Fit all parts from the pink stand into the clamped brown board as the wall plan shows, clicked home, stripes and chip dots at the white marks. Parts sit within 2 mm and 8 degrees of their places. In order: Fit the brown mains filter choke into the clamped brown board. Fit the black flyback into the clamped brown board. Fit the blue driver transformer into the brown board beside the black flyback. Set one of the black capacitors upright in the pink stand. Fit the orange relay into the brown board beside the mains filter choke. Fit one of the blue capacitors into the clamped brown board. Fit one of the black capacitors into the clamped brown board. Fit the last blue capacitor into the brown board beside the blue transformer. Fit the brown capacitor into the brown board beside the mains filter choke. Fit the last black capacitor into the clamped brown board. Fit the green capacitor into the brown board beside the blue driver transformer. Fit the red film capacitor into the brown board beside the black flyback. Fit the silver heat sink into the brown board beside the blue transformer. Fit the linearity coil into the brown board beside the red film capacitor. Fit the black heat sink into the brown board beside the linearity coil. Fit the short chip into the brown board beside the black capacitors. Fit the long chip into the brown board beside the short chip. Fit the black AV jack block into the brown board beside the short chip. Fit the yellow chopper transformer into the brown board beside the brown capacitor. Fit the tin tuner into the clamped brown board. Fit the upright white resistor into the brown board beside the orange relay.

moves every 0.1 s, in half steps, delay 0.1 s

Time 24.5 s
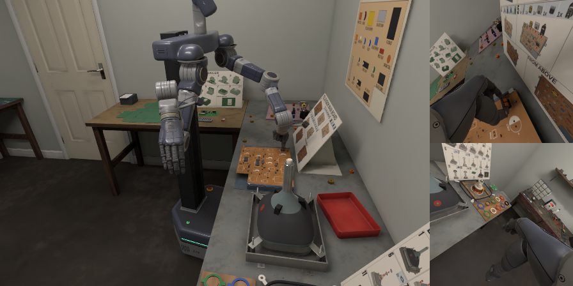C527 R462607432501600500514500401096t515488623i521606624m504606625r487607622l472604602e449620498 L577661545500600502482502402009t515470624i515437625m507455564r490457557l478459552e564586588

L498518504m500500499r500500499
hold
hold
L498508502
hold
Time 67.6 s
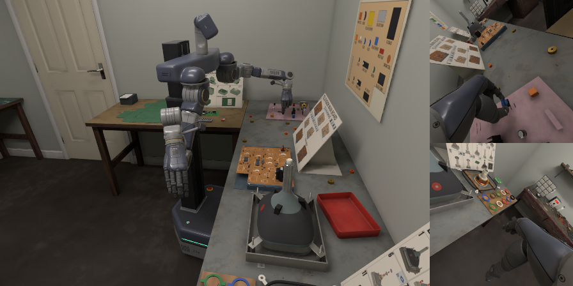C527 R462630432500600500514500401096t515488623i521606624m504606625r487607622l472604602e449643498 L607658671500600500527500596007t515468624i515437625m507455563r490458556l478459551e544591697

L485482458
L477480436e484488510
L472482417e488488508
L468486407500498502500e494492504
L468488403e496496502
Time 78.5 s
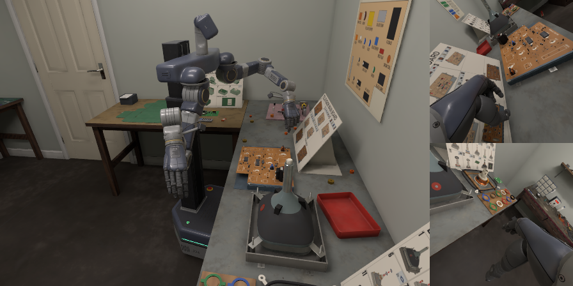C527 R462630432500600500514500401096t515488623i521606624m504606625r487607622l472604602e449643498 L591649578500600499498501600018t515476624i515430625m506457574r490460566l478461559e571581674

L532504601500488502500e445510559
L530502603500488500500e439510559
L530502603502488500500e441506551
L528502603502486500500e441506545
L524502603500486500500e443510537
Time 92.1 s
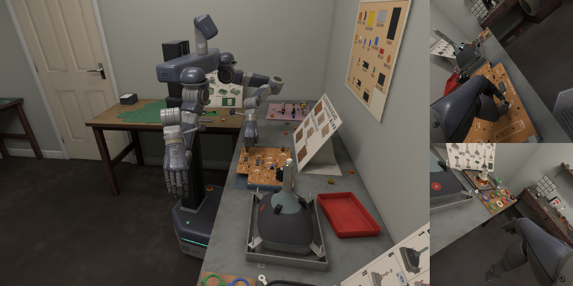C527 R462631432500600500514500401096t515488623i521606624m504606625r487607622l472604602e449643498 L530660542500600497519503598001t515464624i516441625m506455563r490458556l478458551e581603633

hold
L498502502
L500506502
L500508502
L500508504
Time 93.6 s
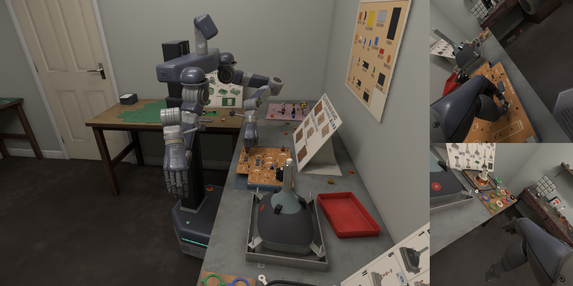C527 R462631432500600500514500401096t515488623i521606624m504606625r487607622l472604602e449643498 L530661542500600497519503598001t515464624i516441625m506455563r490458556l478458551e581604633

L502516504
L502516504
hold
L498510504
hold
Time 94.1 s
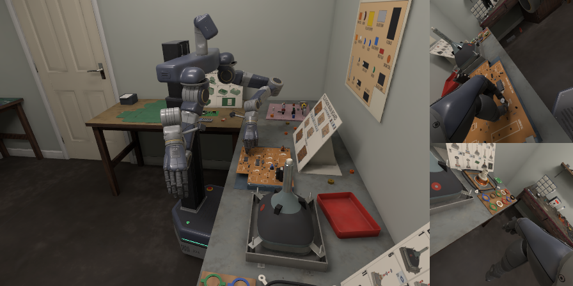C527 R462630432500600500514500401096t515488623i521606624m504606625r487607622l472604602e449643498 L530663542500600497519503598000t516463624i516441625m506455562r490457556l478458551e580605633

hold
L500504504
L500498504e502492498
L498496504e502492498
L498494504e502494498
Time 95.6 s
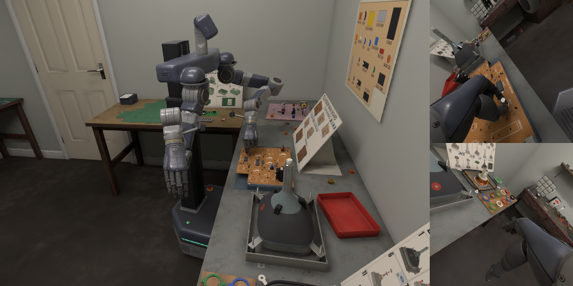C527 R462630432500600500514500401096t515488623i521606624m504606625r487607622l472604602e449643498 L530662542500600497519503598000t515463624i516441625m506455562r490457556l478458551e580604633

hold
L500500504
L498492504500500500500
L498492502
L498494502
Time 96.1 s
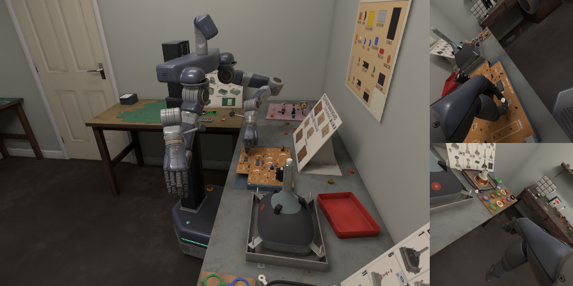C527 R462631432500600500514500401096t515488623i521606624m504606625r487607622l472604602e449644498 L530662542500600497519503598000t515463624i516441625m506455562r490457556l478458551e581604633

L498500502
L498502502
L498502502
L498504502
hold
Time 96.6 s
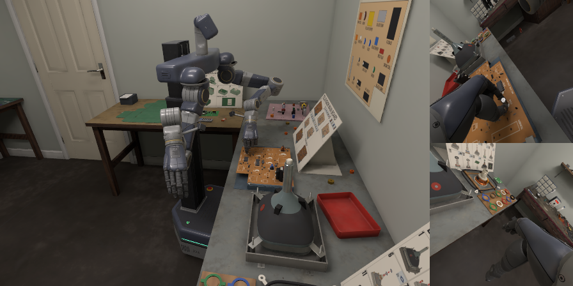C527 R462630432500600500514500401096t515488623i521606624m504606625r487607622l472604602e449643498 L530662542500600497519503598000t515463624i516441625m506455562r490457556l478458551e581604633

L500506502
L500508502
L500510504
L500512504
L500512502
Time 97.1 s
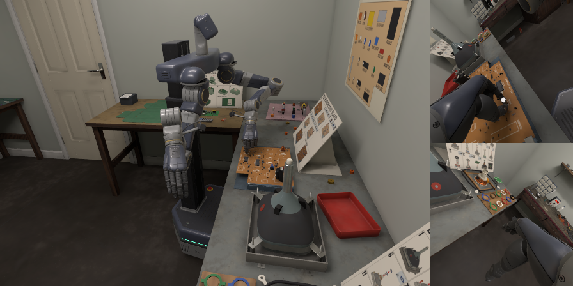C527 R462630432500600500514500401096t515488623i521606624m504606625r487607622l472604602e449643498 L529662542500600496519504598000t515463624i516441625m506455562r490457556l478458551e580605633

L500512502
hold
hold
L500500502
L498490502
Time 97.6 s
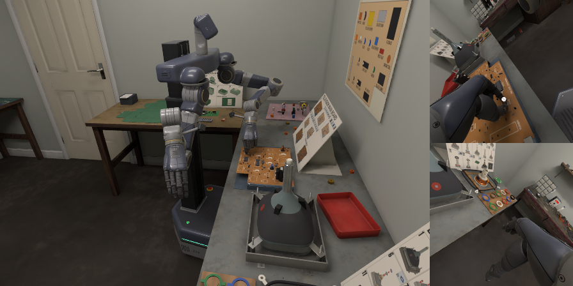C527 R462631432500600500514500401096t515488623i521606624m504606625r487607622l472604602e449643498 L529663542500600497519503598000t515463624i516441625m506455562r490457556l478458551e580605633

L498492500
L500496500
hold
L500502502
hold
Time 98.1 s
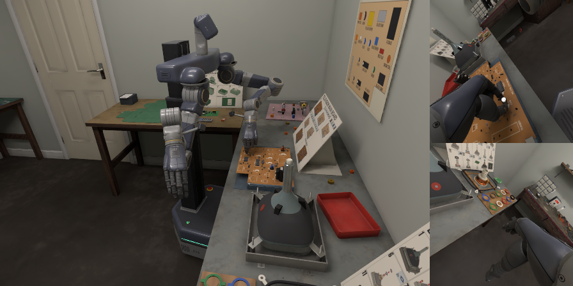C527 R462630432500600500514500401096t515488623i521606624m504606625r487607622l472604602e449643498 L529662541500600497519503598000t515463624i516441625m506455562r490457556l478458551e580604632

L500502502
L500504502
L500506502
L500506502
L500510502
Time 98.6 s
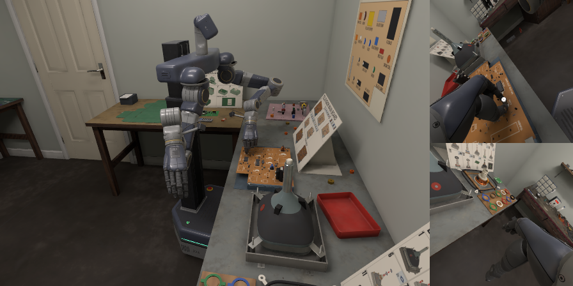C527 R462630432500600500514500401096t515488623i521606624m504606625r487607622l472604602e449643498 L529662541500600497519503598000t515463624i516441625m506455562r490457556l478458551e580605633

L500512502
L502512502
L502512502
Le500498498
hold
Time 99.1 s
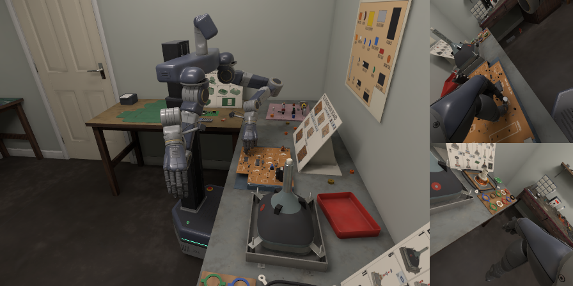C527 R462630432500600500514500401096t515488623i521606624m504606625r487607622l472604602e449643498 L529663541499600497519504598000t516463624i516441625m506455562r490457556l478458551e580606633

hold
hold
L502510502
L502512502
Lt500489496i502513495
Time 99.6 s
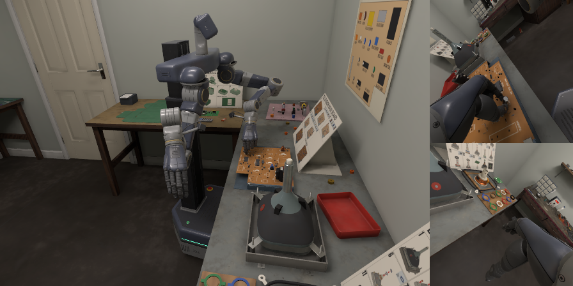C527 R462631432500600500514500401096t515488623i521606624m504606625r487607622l472604602e449643498 L529663541499600496519504598000t516463624i516441625m506455562r490457556l478458551e580605632

hold
L504512502502498500500
hold
hold
L500500502500500500500
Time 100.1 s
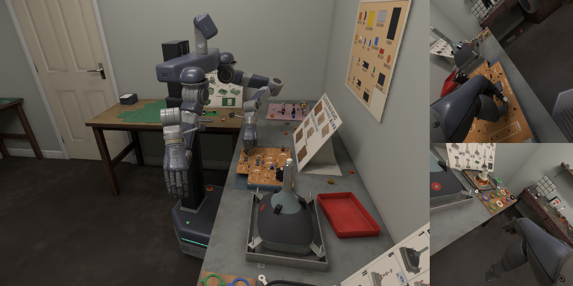C527 R462630432500600500514500401096t515488623i521606624m504606625r487607622l472604602e449643498 L529663541499600497518503598000t516464624i516442625m506455562r490457556l478458551e580605632

L498492502
L502492502
L506494504
L504498504
L500502502
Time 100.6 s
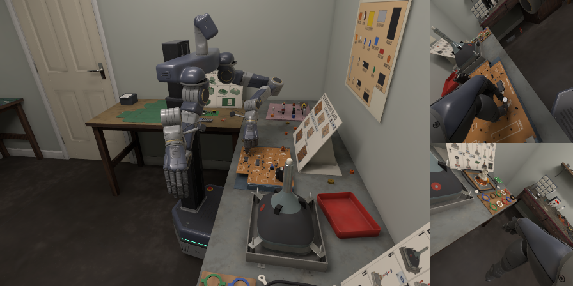C527 R462630432500600500514500401096t515488623i521606624m504606625r487607622l472604602e449643498 L530662542499600497518503598000t515464624i516442625m506455562r490457556l478458551e580604633

hold
L498502502
L498504502
L500504502
L500506502
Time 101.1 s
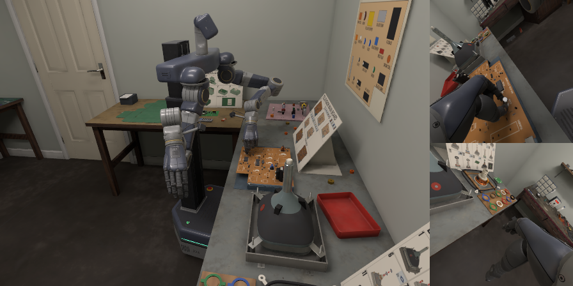C527 R462630432500600500514500401096t515488623i521606624m504606625r487607622l472604602e449643498 L530663541499600497518503598000t515464624i516442625m506455562r490457556l478458551e580605633

L500508502
L500510502
L502512502
hold
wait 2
L500500502
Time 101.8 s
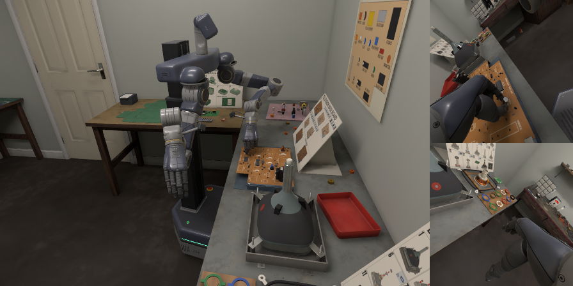C527 R462630432500600500514500401096t515488623i521606624m504606625r487607622l472604602e449643498 L530663541499600497518504598000t515464624i516442625m506455562r490457556l478458551e580605633

L498490504500500500500
L496490504
hold
hold
hold
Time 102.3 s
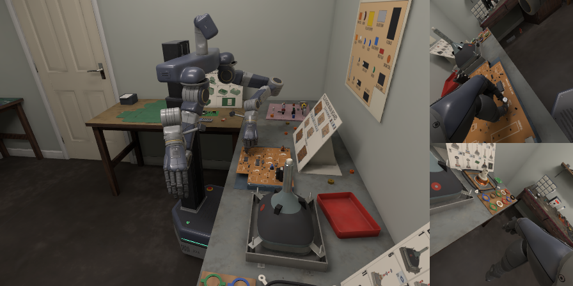C527 R462631432500600500514500401096t515488623i521606624m504606625r487607622l472604602e449643498 L529662542499600497518503598001t515464624i516442625m506455562r490457556l478458551e580605633

hold
L500502498498500506500
L500504496496498510500
L502504498
L500502500498500502500
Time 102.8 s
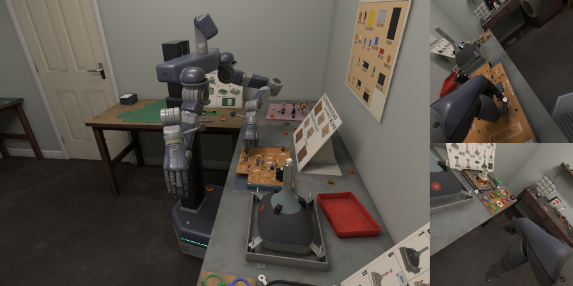C527 R462630432500600500514500401096t515488623i521606624m504606625r487607622l472604602e449643498 L529662541494600495517506598001t515464624i516442625m506455562r490457556l478458551e580605635

L498502502
L498504502
L500504502
L500506502
L500510502
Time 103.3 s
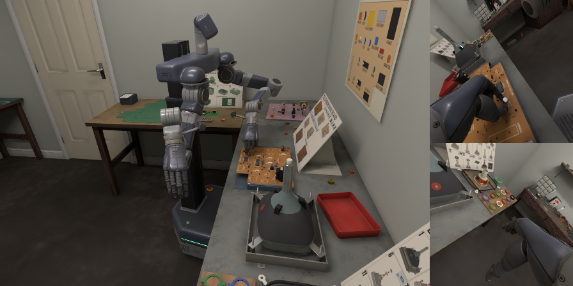C527 R462630432500600500514500401096t515488623i521606624m504606625r487607622l472604602e449643498 L529663541494600494518507598001t515464624i516442625m506455562r490457556l478458551e580606635

L500512502
hold
hold
hold
L500500502e504494498
L500492502500500500500e504488496
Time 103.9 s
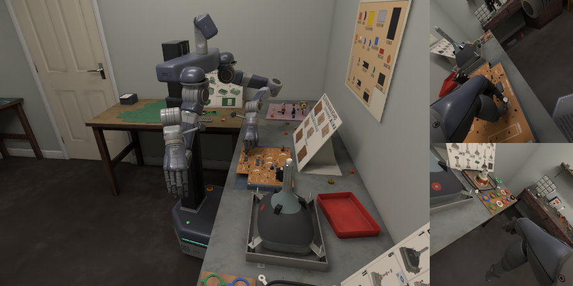C527 R462631432500600500514500401096t515488623i521606624m504606625r487607622l472604602e449643498 L529663541494600494518507598000t515464624i516442625m506455562r490457556l478458551e580606635

L500492502
L500494502500500500500t502487496i502511496
L502498502
L500502502
hold
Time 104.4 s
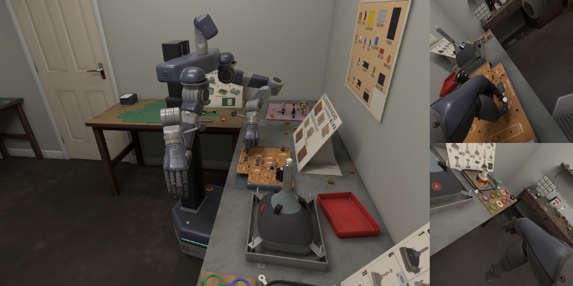C527 R462630432500600500514500401096t515488623i521606624m504606625r487607622l472604602e449643498 L530662541494600495518506598000t515464624i516442625m506455562r490457556l478458551e580604635

L500502502
L500502502
L498504502
L498506502
L500508502
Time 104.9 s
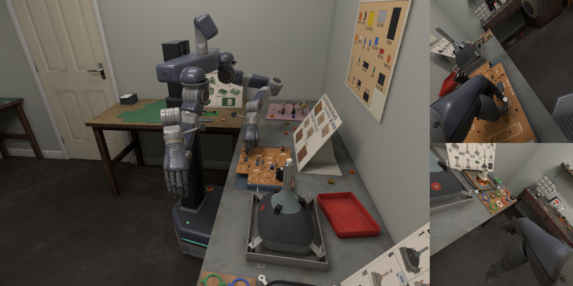C527 R462630432500600500514500401096t515488623i521606624m504606625r487607622l472604602e449643498 L530663541494600495518506598000t515464624i516442625m506455562r490457556l478458551e580605635

L500510502
L500512502
hold
hold
hold
L500500502
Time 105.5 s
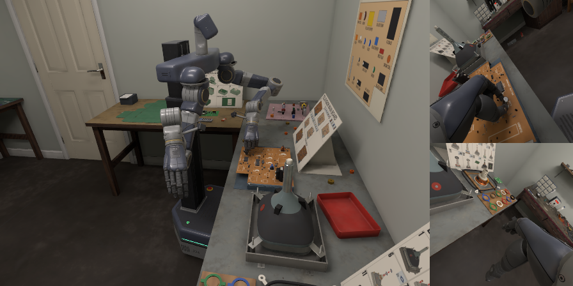C527 R462630432500600500514500401096t515488623i521606624m504606625r487607622l472604602e449643498 L529663541494600494518507598000t515464624i516441625m506455562r490457556l478458551e580605635

L500492502500500500500
L500492502
L502494504
L502498504
L500502502
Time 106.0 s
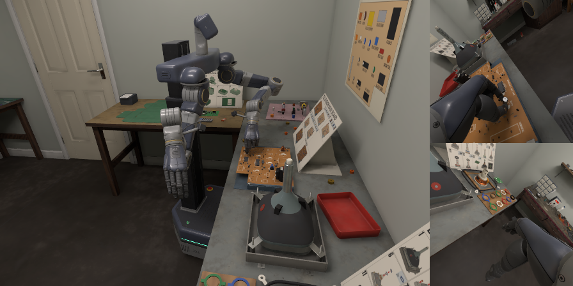C527 R462630432500600500514500401096t515488623i521606624m504606625r487607622l472604602e449643498 L530662541494600495518506598000t515464624i516441625m506455562r490457556l478458551e580605635

L500504502
hold
L498502502
L498504502
L500506502
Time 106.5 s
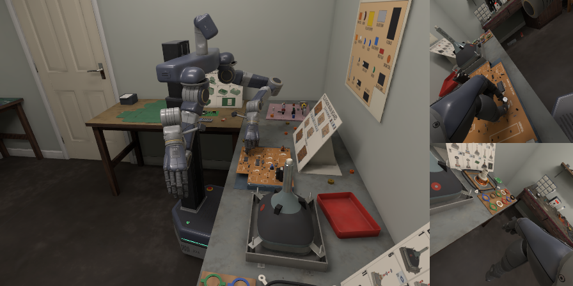C527 R462630432500600500514500401096t515488623i521606624m504606625r487607622l472604602e449643498 L530663541493600495518507598000t515464624i516441625m506455562r490457556l478458551e580605635

L500508502
L500510504
L502512504
hold
hold
hold
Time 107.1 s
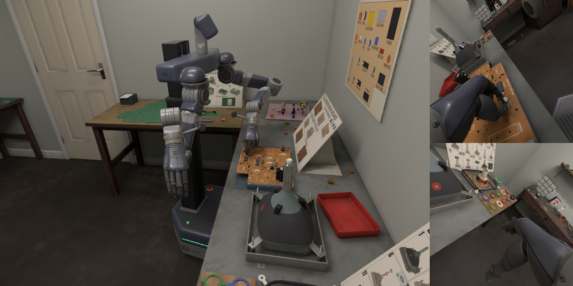C527 R462630432500600500514500401096t515488623i521606624m504606625r487607622l472604602e449643498 L530663541493600494518507598000t515463623i516441625m506455562r490457556l478458551e580606635

L500500502
L500492502500500500500
L500492502
L502494504500500498500
L500498504
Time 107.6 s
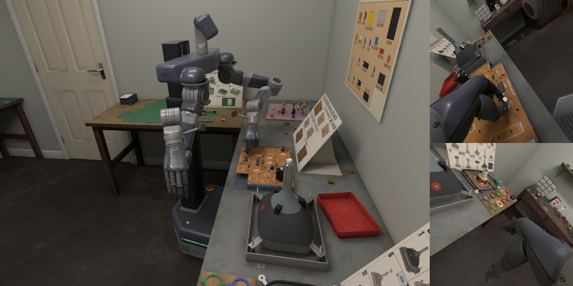C527 R462631432500600500514500401096t515488623i521606624m504606625r487607622l472604602e449643498 L530662541493600494518507598000t515463624i516441625m506455562r490457556l478458551e580605635

L498502502
hold
L500502502
L500504502
L500504502
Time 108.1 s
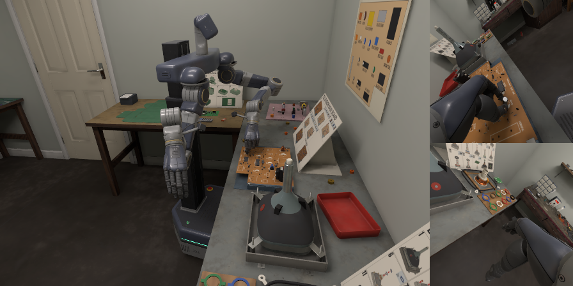C527 R462630432500600500514500401096t515488623i521606624m504606625r487607622l472604602e449643498 L530663541494600495518506598000t515463624i516441625m506455562r490457556l478458551e580605635

L500504502
L500508502
L500510502
L500512504
hold
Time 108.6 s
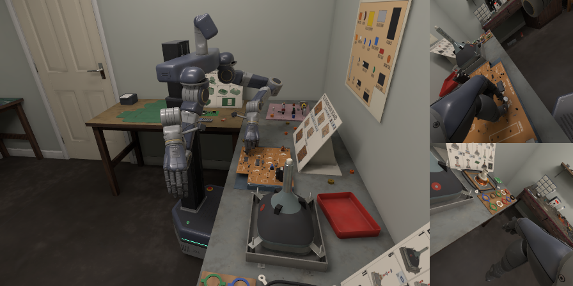C527 R462630432500600500514500401096t515488623i521606624m504606625r487607622l472604602e449643498 L530663541494600494518507598000t515463624i516441625m506455562r490457556l478458551e580606635

hold
hold
L500500502t503489497i502513496e502494496
L500490502500500500500e504488498
L498490502
hold
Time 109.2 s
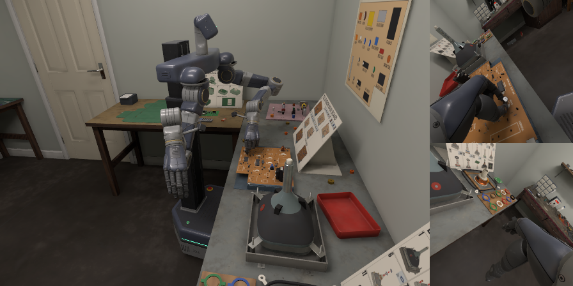C527 R462631432500600500514500401096t515488623i521606624m504606625r487607622l472604602e449643498 L530662541494600495518506598000t516464624i516441625m506455562r490457556l478458551e580604635

hold
hold
hold
L494502500516500482500t501487496
L490506498531500469500
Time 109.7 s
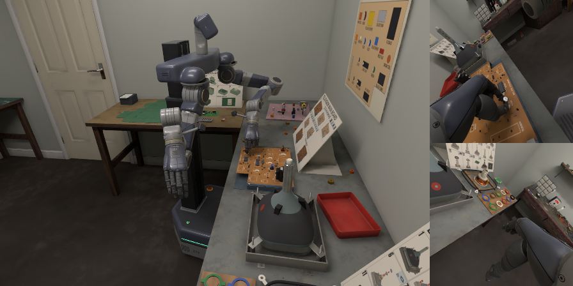C527 R462630432500600500514500401096t515488623i521606624m504606625r487607622l472604602e449643498 L530662541495600496518504598000t517464624i516442625m506455562r490457556l478458551e580604635

L492504498522500476500
L496502500
L498502504t499492497
L500504504t498502501i499496502m500501512r500502510l501503508
L500506502t498501501i499498502
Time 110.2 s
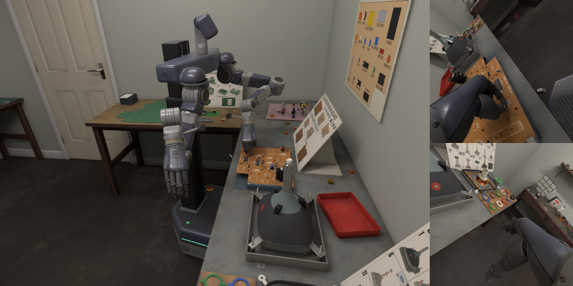C527 R462630432500600500514500401096t515488623i521606624m504606625r487607622l472604602e449643498 L529663541509599509517489598000t516458623i517447623m507455563r490458557l478458552e581601621

L498506502t499500502
L500510502t500497501i500500502r500500502l500500502
L500512504t500496500i500500502
Li500499501
Lt500488496i500503498m500500499r500500499l500500499
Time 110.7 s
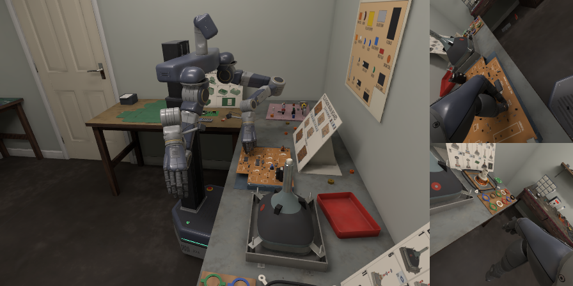C527 R462630432500600500514500401096t515488623i521606624m504606625r487607622l472604602e449643498 L529663541509599508518490598000t515462626i517451625m506456574r490459566l479461559e581601621

Lt500495499i500498501m500500498
L500500500500500500500m500500499
hold
Lm500500501r500500501l500500501
Lt500495498i499500500
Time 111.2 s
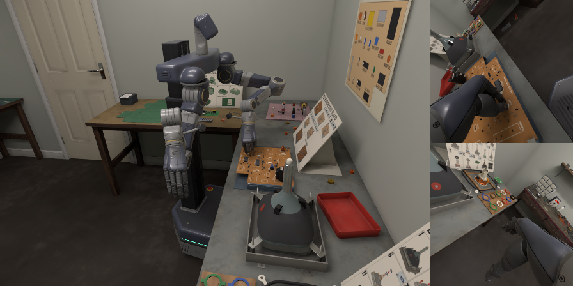C527 R462631432500600500514500401096t515488623i521606624m504606625r487607622l472604602e449643498 L529663540509599509518490598000t515461626i517450625m506456573r490460565l478461559e581601621

Lt500493497i500502499
Lt501490497i501505498r500500499l501500499
Li501506498m500500497r500500497l501500497
L500500504t501492498i501504499r500500498l501500498
L500490504t501498499i500499500m500500498
L498476502t500508499i499490501m500500502r500500501l500500501
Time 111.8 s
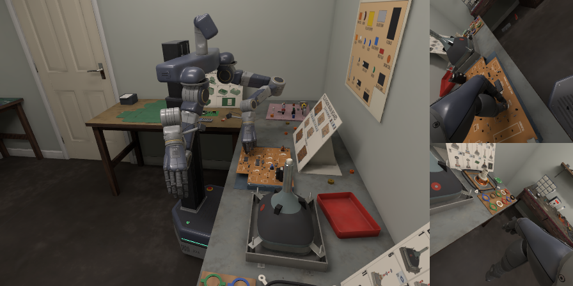C527 R462630432500600500514500401096t515488623i521606624m504606625r487607622l472604602e449643498 L529663540509599509518490598000t515460625i517449625m507456571r490460564l479461557e581601621

L498456502t500514499i498481501m500500503r500500502l500500502
L498442504t500513499i498480501r500500502
L488438506t500508500i499490498e508462492
L480442510
L478456512
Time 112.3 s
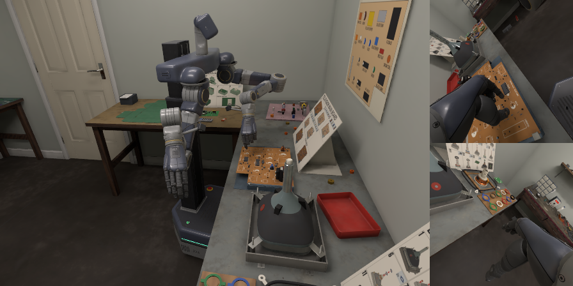C527 R462630432500600500514500401096t515488623i521606624m504606625r487607622l472604602e449643498 L528651541509599509518490598015t515474624i515431626m507456574r490460566l479461559e582594620

L482474510
L490490506
L496498502
L498500502
hold
